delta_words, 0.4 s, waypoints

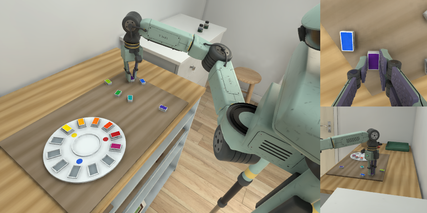R -78 504 752, 0 100 0, -88 0 -48, 19. Base. Camera 543, 8 67 74, 99 -12 0

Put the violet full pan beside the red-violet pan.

R left 1 up 49 near 35 cw 12 close 6 B500500500
